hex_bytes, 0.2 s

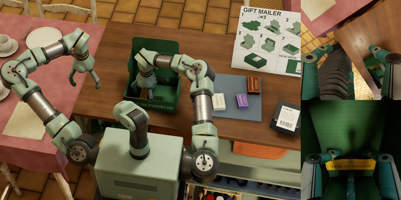R -53 1537 1231, 0 100 0, -67 0 -75, 68, tips 0 -38 146, 33 20 147, -42 24 147. L -306 1382 1192, 1 100 0, 17 0 98, 99, tips 0 58 147, 50 -29 147, -50 -29 147. Base. Camera 1555, -2 79 61, 100 3 0

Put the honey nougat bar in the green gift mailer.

8028057A88008008008178008008008008008008008008008008008008008008004CA800800800800800800800800800800800800
